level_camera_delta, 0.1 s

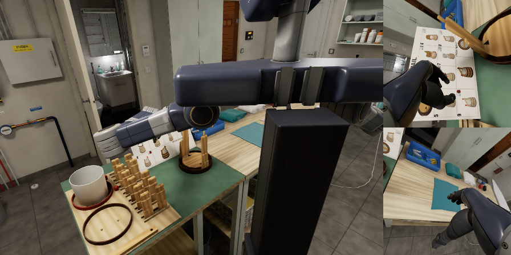R 444 413 1002, 0 100 0, -27 0 96, 96, tips 15 -12 123, 21 106 124, 4 106 125, -13 107 122, -28 104 102. L -211 564 1002, -32 94 13, -35 1 -94, 14, tips 15 -26 125, 15 -68 125, 6 -43 74, -10 -40 66, -22 -39 60. Base. Camera 1645, -2 45 89, 100 4 0

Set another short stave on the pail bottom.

R500500500 L488497494499482497499t500501500i500500500m500501500r500500500l500500500 B500500500
